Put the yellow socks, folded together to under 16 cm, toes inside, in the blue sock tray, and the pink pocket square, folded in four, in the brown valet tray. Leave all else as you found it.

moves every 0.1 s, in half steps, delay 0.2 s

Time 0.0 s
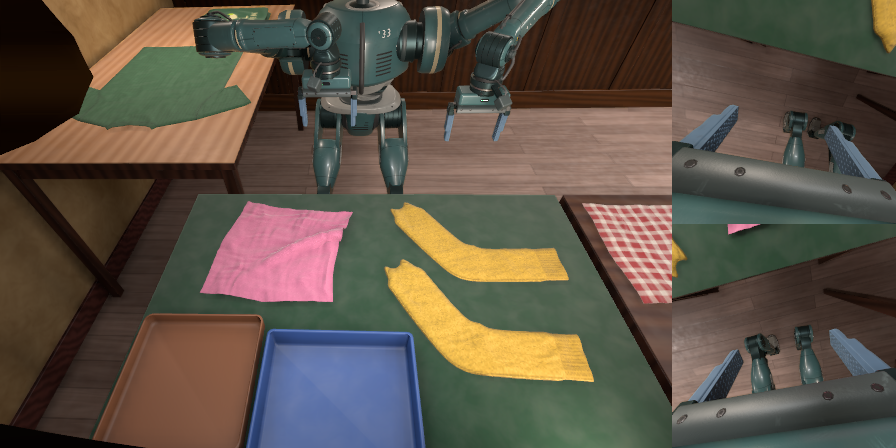C547 R489626457500600500400500505110e420581486 L578636450501600500400501506110e624565507

hold
B503501500
B511502500
B522504500
B533505500
B542507500
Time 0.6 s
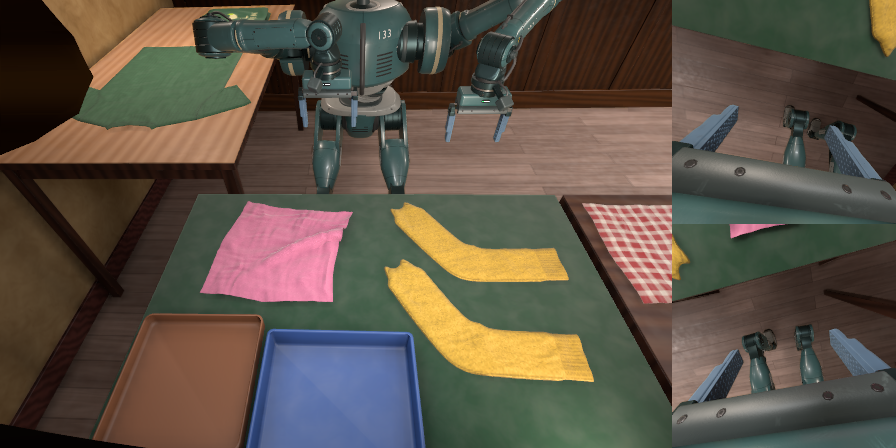C547 R489625455500600500400500505110e420581484 L579636448501600500400501506110e624565505

B550509500
B557510500
B562511500
B565511500
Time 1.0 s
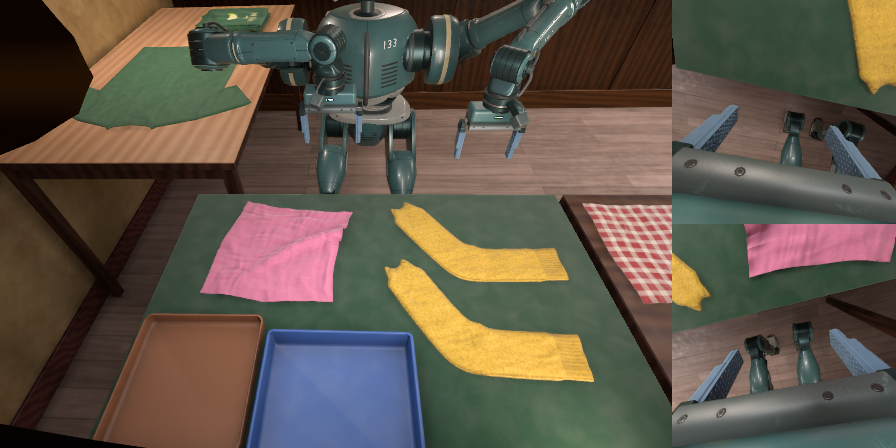C547 R491625435500600500400500505110e422581467 L581636428501600500400501506110e626565488

B566512500
B565512500
B562511500
B558510500
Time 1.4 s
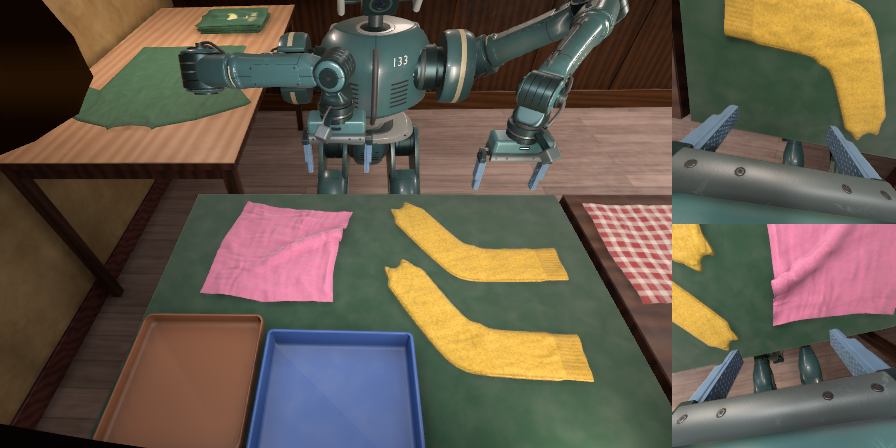C547 R495626406500600500400500505110e425581439 L584636400501600500400501506110e629565460

B552509500
B544508500
B535506500
B525504500
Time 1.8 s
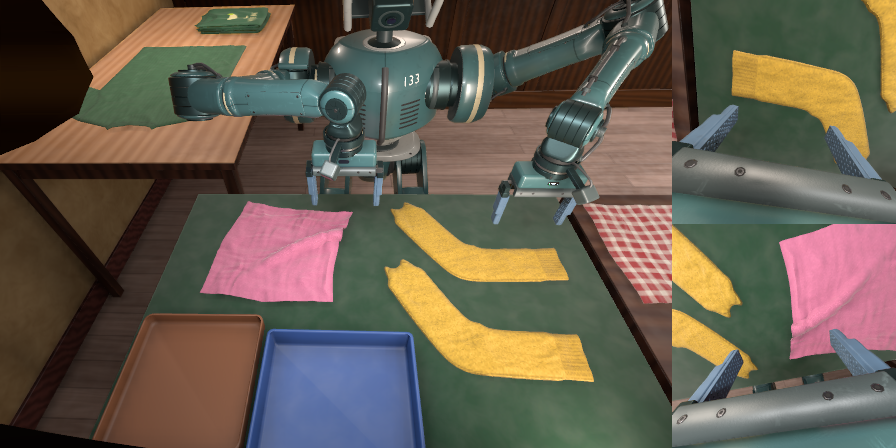C547 R498626382500600500400500505110e428581413 L587636375501600501400501506110e633565434

B515502500
hold
hold
hold
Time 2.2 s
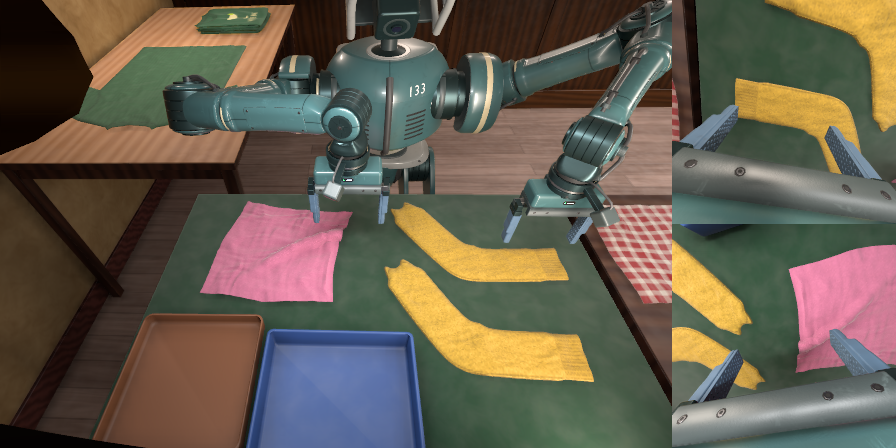C547 R499626372500600500400500505110e430581401 L588636365501600501400501506110e634565423

hold
hold
hold
R508506498500508500496 L500502490498500500496
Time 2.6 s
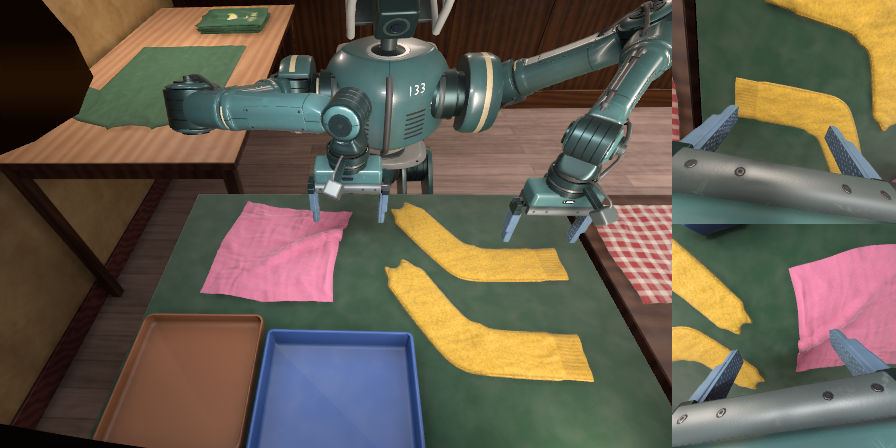C547 R499626373500600500400500505110e430581401 L588636366501600500400501506110e634565423

R516512494500516500488 L503506476494500500488
R526520489500524500500 L503512462492502500500
R532524487500530500489 L503516452490502500491
R536528485500534500500 L504516446488502502500
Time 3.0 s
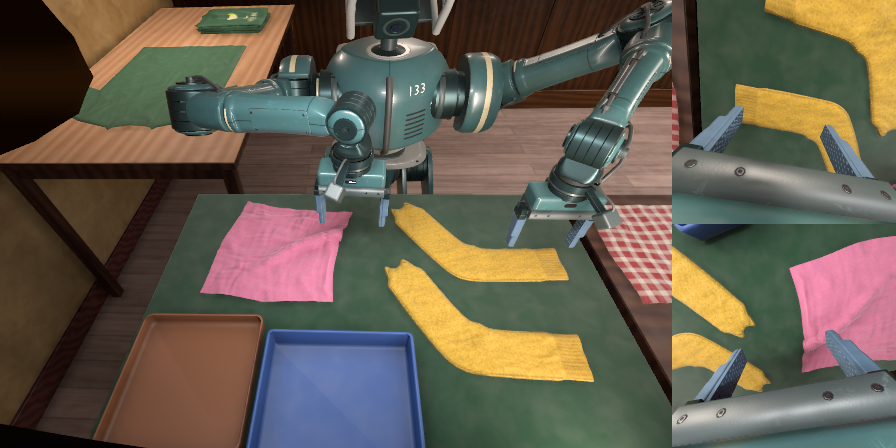C547 R501627372500600500401500513098e431582400 L589637362501600498400501506098e633565422

R538528485500536500492 L504514444488502502492
R538528485500536500500 L506514446486502500500
R538528485500536500491 L504516446486500500491
R538528485500536500500 L504516446488500502500
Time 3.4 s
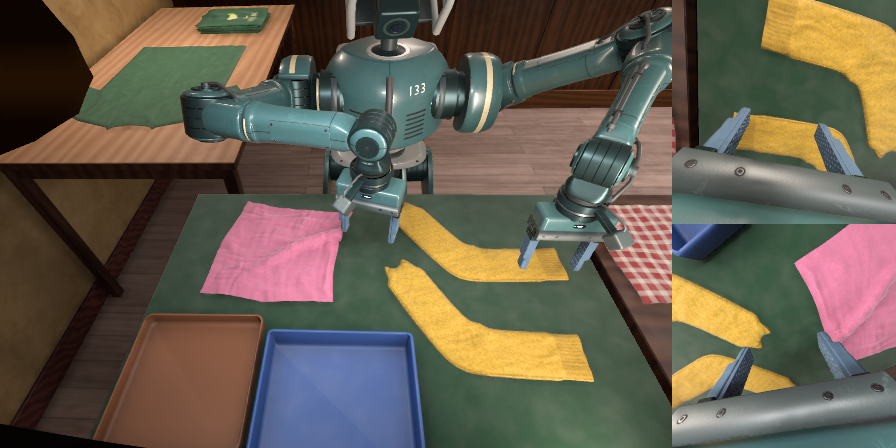C547 R509633369499600500407499538082e438582396 L589640351500599490400501508082e631566417

R538526487498536498491 L504516446488502502491
R536528487498536498500 L506514444486502500500
R536528485500536500492e538502489 L504514444486502500492
R538528485500536500500 L504514446488502502500
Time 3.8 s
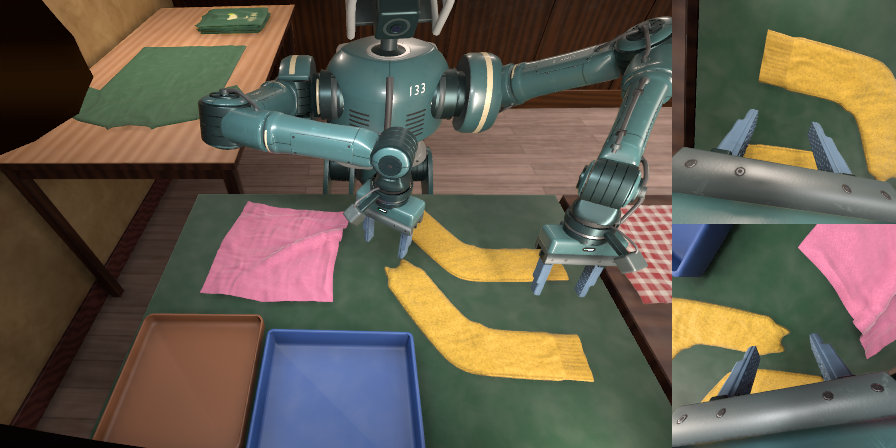C547 R517639366500600500421500561064e446584393 L591644339499598480400501508064e629568412

R538526485500534500492 L506516446488502502492
R534526485500534500500 L503514448488502500500
R532524487500532500497 L501514452488500500497
R526520491498524500500 L503510462490500502500
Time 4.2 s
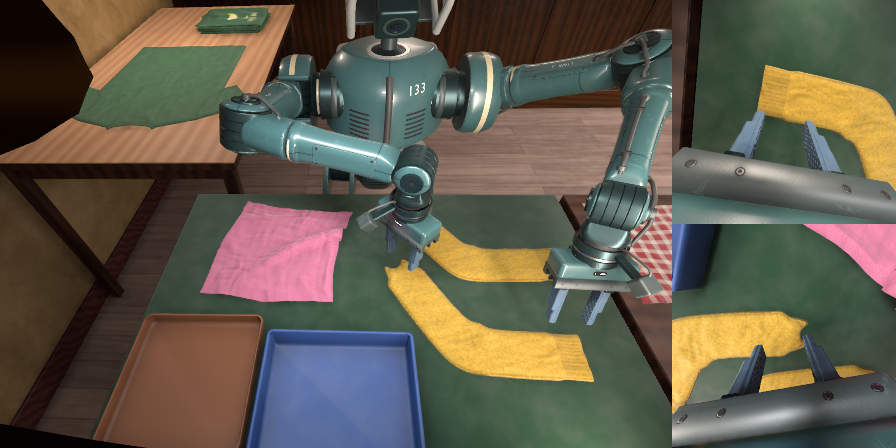C547 R526645363500600501440499580048e455585391 L591647327499596472400501510048e626571407

R518512495498516500500 L503508474
R510506496500510498500 L500504486496502500500
hold
R500500500500500500500
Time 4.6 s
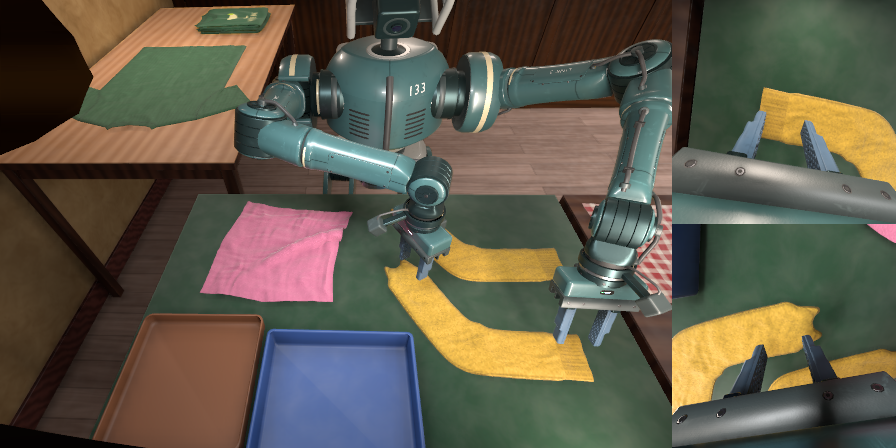C547 R531649361500600500454500589045e461587389 L592649320498594467401501510045e624574403

hold
R500504500 L500502502
R498522500500498500500 L500520502500498500500
R498542502 L502538504
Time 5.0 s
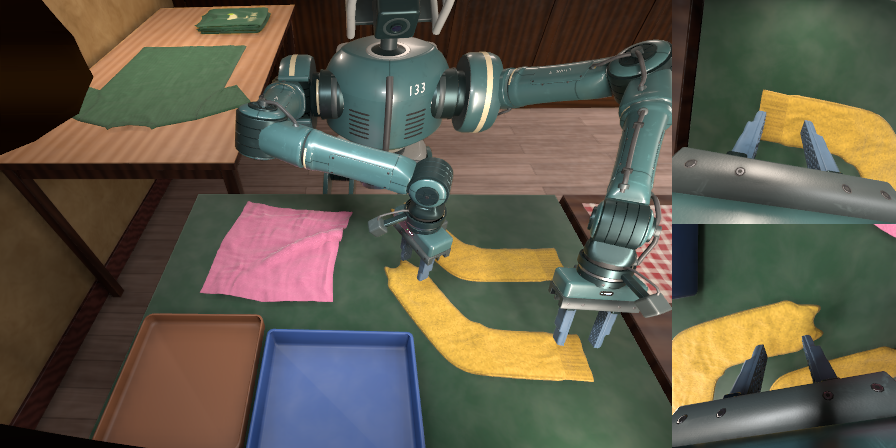C547 R531649361500600500455500589045e461587389 L592649320498594466401502511045e624574403

R496556502500498500500 L502552504502498500500
R498556500 L502554504
R498546500500498500500 L500544504500498500500
R500530500 L500530502
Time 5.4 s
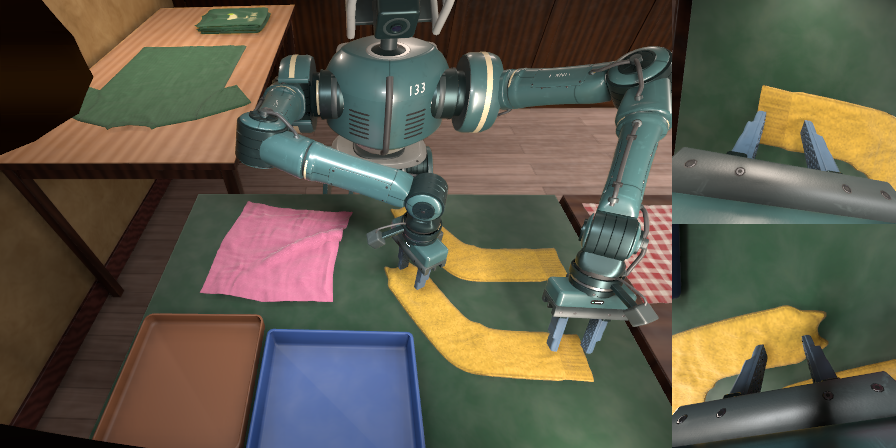C547 R530658361500600500453500588045e461591388 L592657321499594466400502509045e624576402

R500514502 L500514500
L500506500
hold
hold
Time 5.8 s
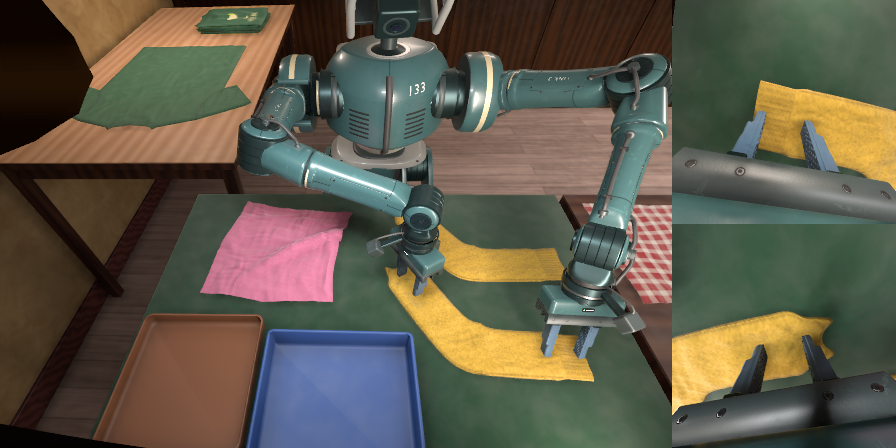C547 R530663361500600500453500588045e461594388 L592663321499594466400502509045e623579400

R502506496500500500490 L496506500500500500490
R504506492500500500490 L492506500500500500490
R506506488500500500490 L488504502500500500490
R506508484500500500490 L486504502502500500490
R509506482500500500490 L482506501502500500490
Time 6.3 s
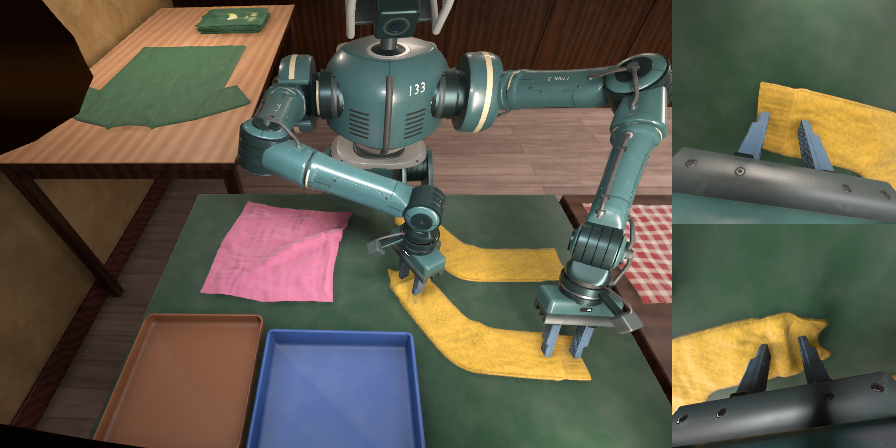C547 R531663360500600500453500588035e461594388 L591663321499594465400502509035e623578400

R509506482500500500490 L482506501500500500490
R506506486500500500490 L486504502500500500490
R504508490500500500490 L490504500502500500492
R502506494500500500492 L494506500502500500494
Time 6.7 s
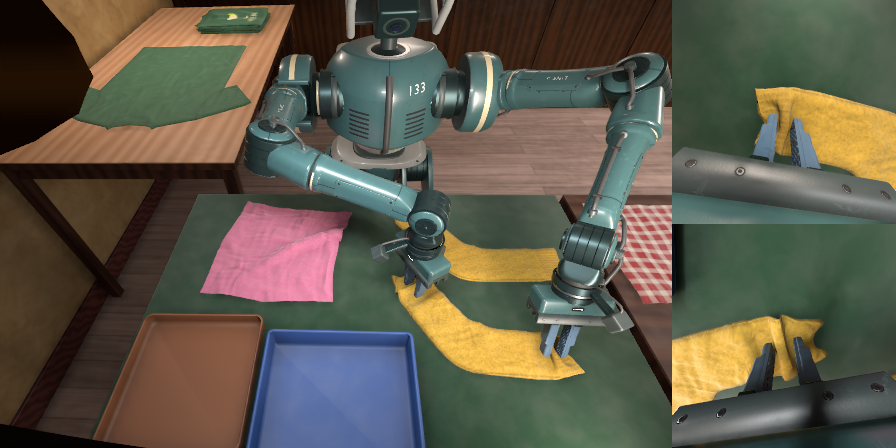C547 R532663357500600500453500588025e464595387 L588663322499594465400502508016e621578399

R502502496500500500493 L498504500
R500488502 L500490502
R500470504500500500495 L500472504
R502458504 L500462506
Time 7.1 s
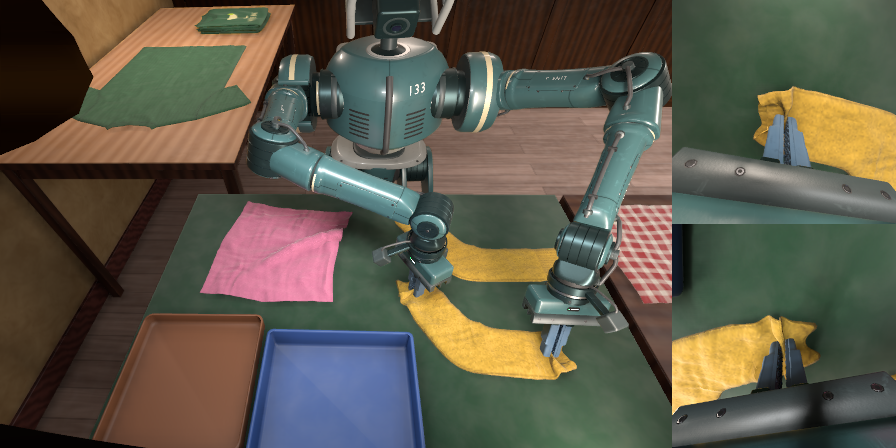C547 R533663356500600500453500588006e465596387 L587663322499594466400502508004e620578398

R502462504 L500464506
R502478502 L500478502
hold
hold
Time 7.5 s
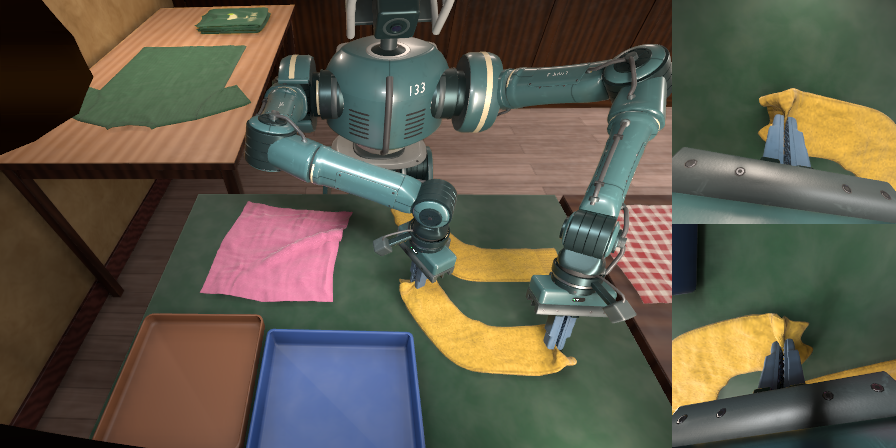C547 R533656357500600500453500588003e465592388 L587656323499594466400502508004e621575401

R500500500
hold
R500496504 L502498502
R504484514 L506486514
R507470528e498472508 L509468532
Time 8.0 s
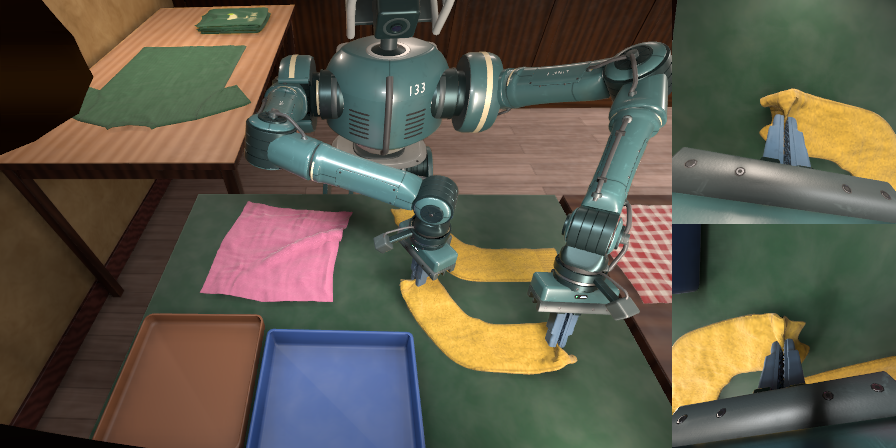C547 R533655357500600500453500588003e465592388 L587655323499594466400502508004e621574401

R511454548 L515452552
R514446564 L520446571
R518454579 L522454585
R522470587 L523470591
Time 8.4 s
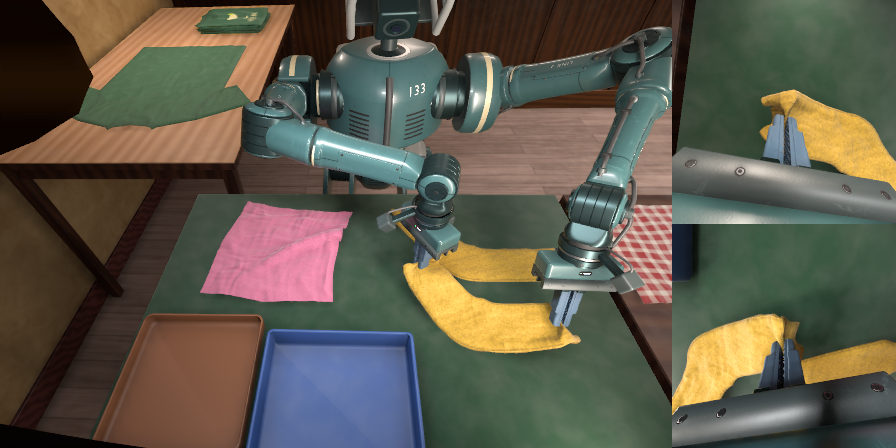C547 R535647365500600500453500588003e464587390 L589647331499594466400502508004e626571407

R522490587 L525490593
R522508585502498500500 L525508591
R520526579502496500500 L524528585502496500500
R518538573500494500500 L522540579502494500500
